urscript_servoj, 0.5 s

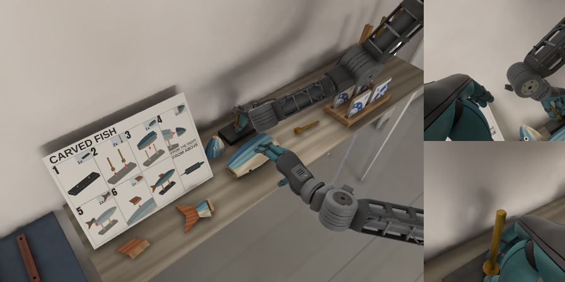R joints 22 4 -25 63 -29 -95 146, 557 -282 840, 39 -18 -90, -44 -90 -1, 16, tips 14 31 124, 23 63 125, 6 62 124, -10 41 59. L joints 4 13 -19 92 89 -42 -79, 522 11 981, 36 -61 -71, -34 62 -71, 96, tips 15 12 123, 21 -106 124, 4 -106 125, -13 -107 122. Torso joints 504. Base. Camera 761 550 1716, -9 -66 -75, -99 12 0
servoj([0.3899, 0.0714, -0.4317, 1.1002, -0.5010, -1.6634, 2.5427]) # right
rq_move(212) # right
set_thumb([0.014, 0.031, 0.124]) # right
set_index([0.023, 0.063, 0.125]) # right
set_middle([0.006, 0.062, 0.124]) # right
set_ring([-0.010, 0.041, 0.059]) # right
servoj([0.0761, 0.2230, -0.3352, 1.6101, 1.5519, -0.7309, -1.3709]) # left
rq_move(0) # left
set_thumb([0.015, 0.012, 0.123]) # left
set_index([0.021, -0.106, 0.124]) # left
set_middle([0.004, -0.106, 0.125]) # left
set_ring([-0.013, -0.107, 0.122]) # left
set_torso([0.504])
set_base([0.000, 0.000, 0.0000])

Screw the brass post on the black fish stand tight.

servoj([0.2338, 0.2867, -0.5351, 1.3928, -0.4090, -1.4089, 2.2137]) # right
rq_move(176) # right
set_thumb([0.014, 0.024, 0.124]) # right
set_index([0.024, 0.070, 0.125]) # right
set_middle([0.006, 0.070, 0.124]) # right
set_ring([-0.010, 0.040, 0.063]) # right
servoj([0.0783, 0.2228, -0.3355, 1.6097, 1.5515, -0.7314, -1.3693]) # left
set_base([0.000, 0.000, -0.0002])
